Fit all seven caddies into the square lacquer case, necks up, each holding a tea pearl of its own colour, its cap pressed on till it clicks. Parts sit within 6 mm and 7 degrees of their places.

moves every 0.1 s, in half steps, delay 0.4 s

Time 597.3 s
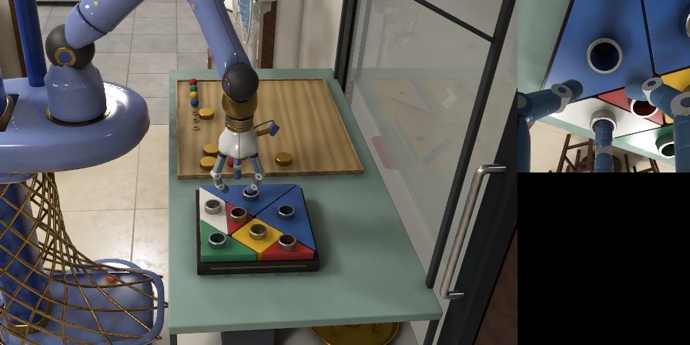C535 R495707543500600500507500400046t500469647i527516647m473516647e454598595

R490526609500480500500
R492534602502488499500
R494542578
R496546550
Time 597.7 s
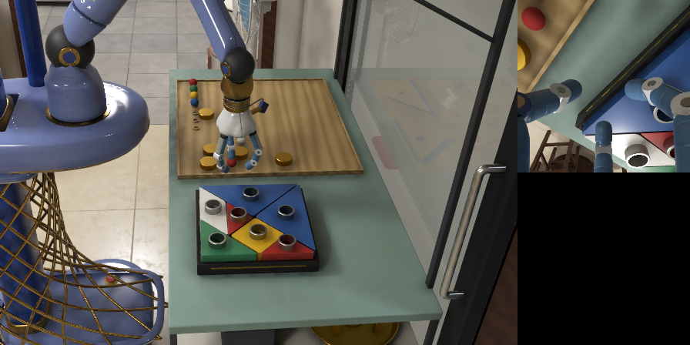C535 R493710566501600500531500405047t500468646i527515647m473516647e448592605

R497542524
R499532509
R498516501
hold
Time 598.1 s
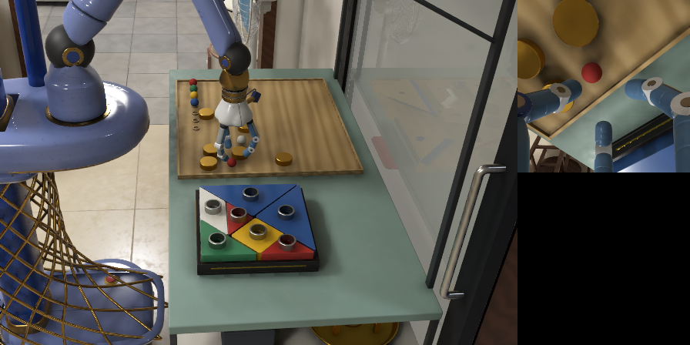C535 R492717586501600500541500409047t500468646i527515647m473516647e447592613

hold
hold
R500510500498498501500
R500518500t500502500i497498499m503498499
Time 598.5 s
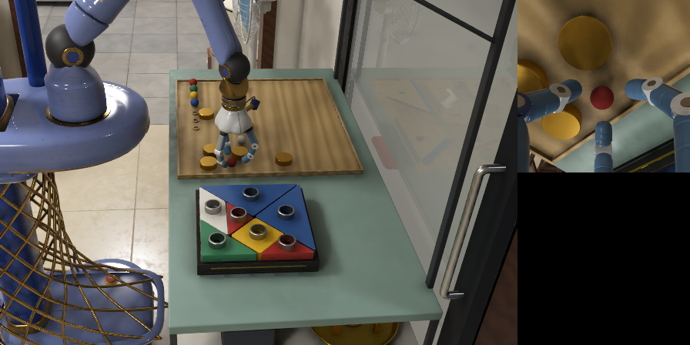C535 R491724590500600500541500409047t500468646i527515647m473516647e450595614

R500514500t500508500i492496499m508495499
R500504500t500511500i489494500m511494500
Rt500512500i490495500m510495500
R500500500501500502500t500506498i493496497m508496497
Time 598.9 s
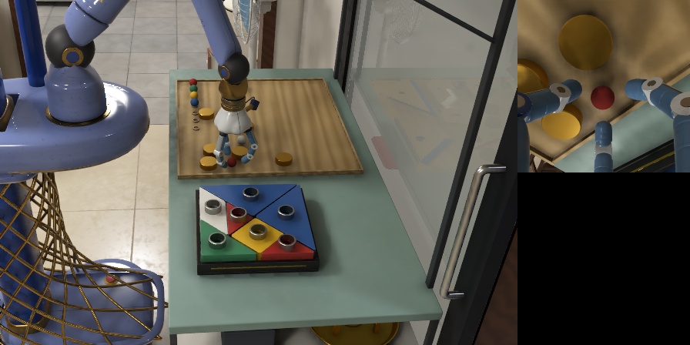C535 R491724590500600500541500409047t500468646i527515647m473516647e451596613

R500500500t500501500i499499500m502499500
Rt500505498i494496497m506496497
Rt500513495i484491492m516491492
Rt500521489i474486483m526485483
